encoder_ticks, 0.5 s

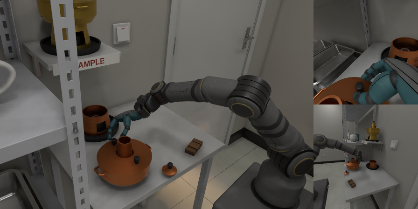R joints -59 39 -55 96 91 58 -23, 514 296 905, -29 71 -64, 95 18 -23, 33, tips 13 18 104, 17 60 105, 4 67 105. Torso joints 441. Base. Camera -37 712 1427, 58 -65 -49, -71 -70 7
1371,2493,1426,3136,3088,2703,1783,33,13,18,104,17,60,105,4,67,105,441,0,0,2048

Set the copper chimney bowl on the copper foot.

1225,2318,1298,3191,2913,2700,1899,30,13,18,104,17,60,105,4,60,105,440,0,0,2048
